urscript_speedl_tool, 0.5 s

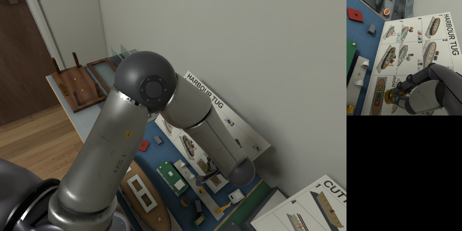R 216 572 227, 15 98 -10, -6 11 99, 0, tips 13 32 104, 20 42 105, 5 47 105, -9 36 47. Base. Camera 1565, 12 80 59, 99 -15 0

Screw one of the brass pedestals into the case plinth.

speedl(in_tool([0.163, 0.169, -0.034, -0.10, 0.04, -1.10]), a=5)
rq_move(254)
set_thumb([0.000, 0.000, 0.000])
set_index([0.000, 0.000, 0.000])
set_middle([0.000, 0.000, 0.000])
set_ring([0.000, 0.000, 0.000])
set_base([0.000, 0.000, 0.000])
